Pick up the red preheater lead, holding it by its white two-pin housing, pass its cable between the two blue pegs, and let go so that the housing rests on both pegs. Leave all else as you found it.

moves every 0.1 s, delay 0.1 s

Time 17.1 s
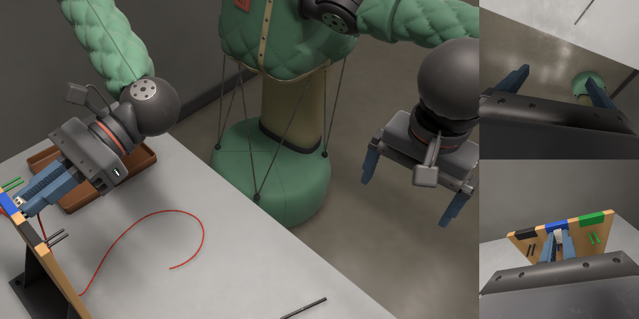C548 R427616332430520431430500571013e407586482 L558627344500600500422500563110e656611414

R500497502
R500495503501499500500
R500494504
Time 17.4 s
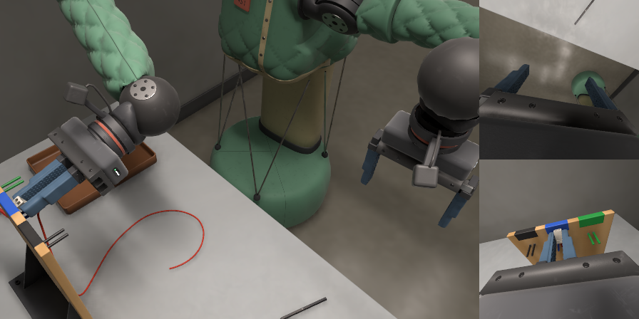C548 R427615332430521431430500571013e407586482 L558627344500600500422500563110e656611414

R499494504
R498495504
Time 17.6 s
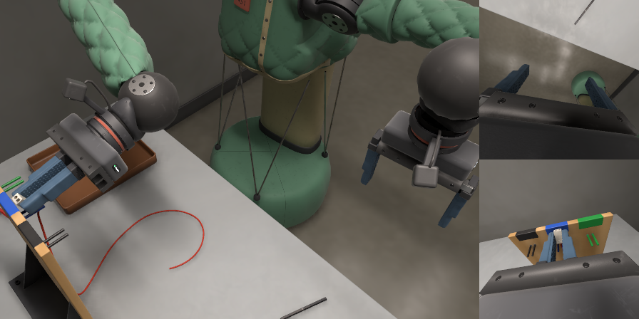C548 R427614332431521431429500571013e406585483 L558627344500600500422500563110e656611414

R497496504
R498497503
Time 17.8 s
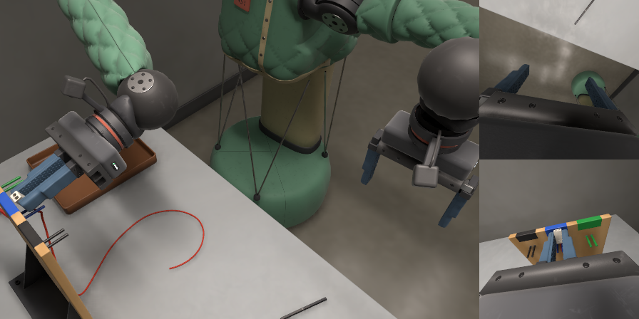C548 R426614333431521431429500571013e406585483 L558627344500600500422500563110e656611414

hold
R501499501
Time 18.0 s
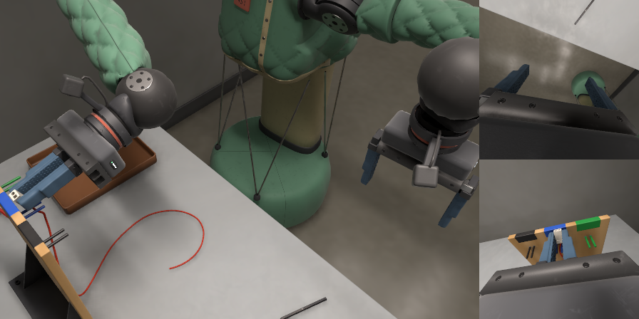C548 R426613333431521431429500571013e406585483 L558627344500600500422500563110e656611414

R502501500
R502502499
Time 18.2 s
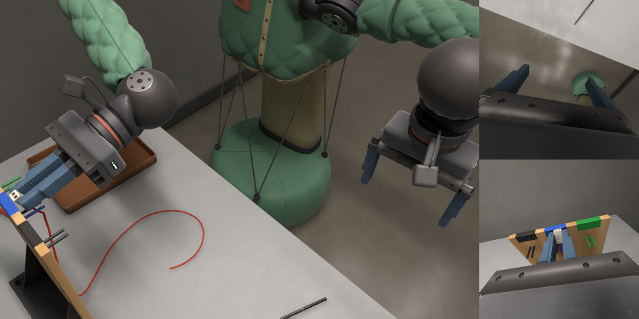C548 R426614333431521431429500571013e406585483 L558627344500600500422500563110e656611414

R502502499
R501502500
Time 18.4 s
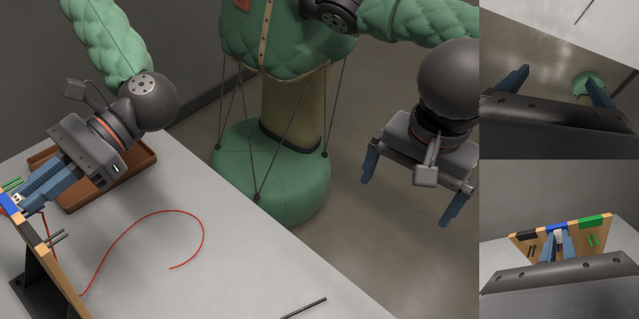C548 R427615332431521431429500571013e407585482 L558627344500600500422500563110e656611414

R500501501
hold
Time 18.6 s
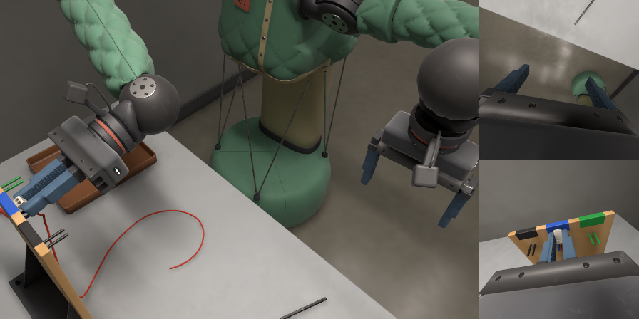C548 R427615332431521431429500571013e407586482 L558627344500600500422500563110e656611414

R499499501
hold
R500498502
hold
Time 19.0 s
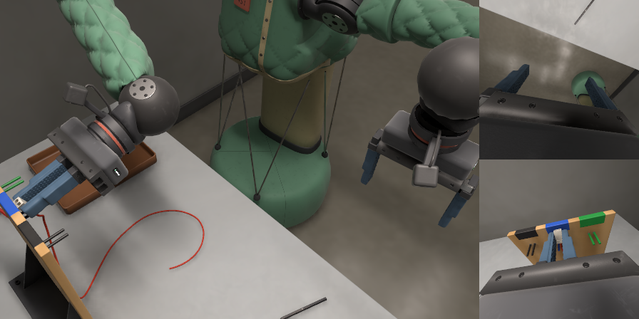C548 R427616332431521431429500571013e407586482 L558627344500600500422500563110e656611414

hold
R500498502500500500519
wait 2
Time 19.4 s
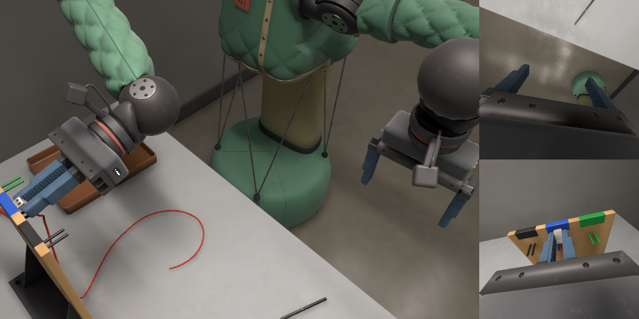C548 R427616332431521431429499571013e407586482 L558627344500600500422500563110e656611414

hold
R500498502500500500504
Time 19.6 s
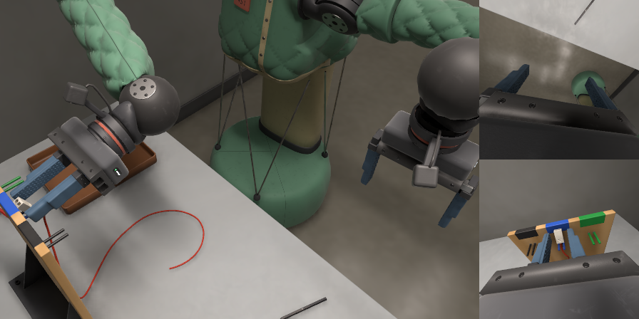C548 R427616332431521431429499571032e407586482 L558627344500600500422500563110e656611414

hold
R501498503499500500508
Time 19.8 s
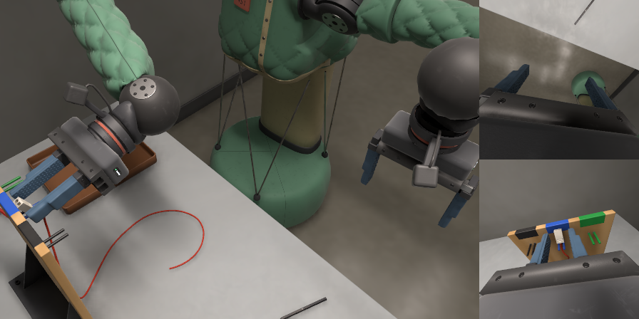C548 R427616332431521431429499571036e407586482 L558627344500600500422500563110e656611414

R504496506
R509494510
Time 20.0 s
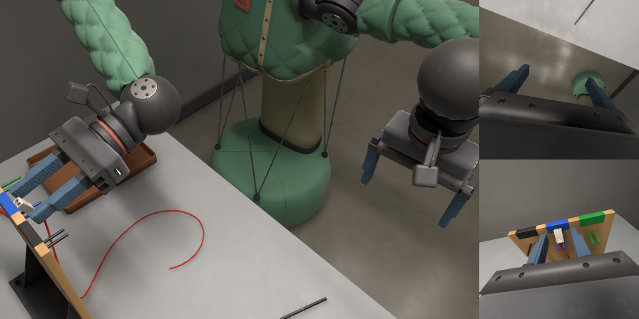C548 R428616332431521431429500571044e407586482 L558627344500600500422500563110e656611414

R516489517
R521484523e506490502
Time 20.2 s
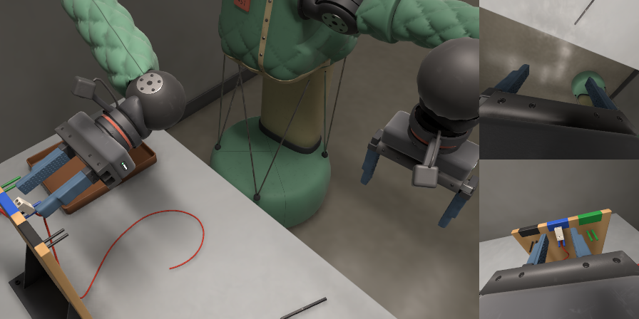C548 R431614336431521431429500571044e406584484 L558627344500600500422500563110e656611414

R523479525e507487502
R522478523e507489501
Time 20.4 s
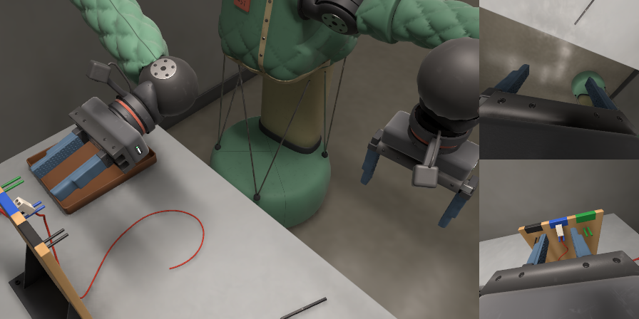C548 R435611340431520431429500571044e406581485 L558627344500600500422500563110e656612414

R516483516
R509489510
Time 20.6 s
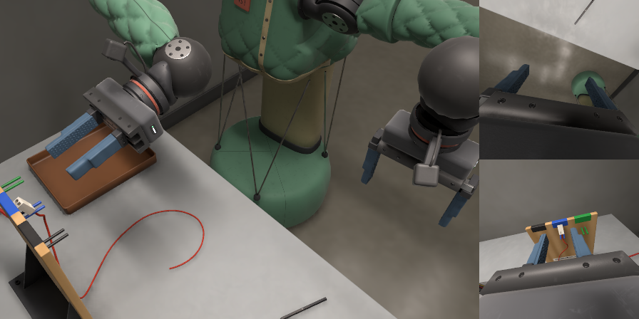C548 R440606345431520431429500571044e407576487 L558627344500600500422500563110e656611414

R503494505
R501496503
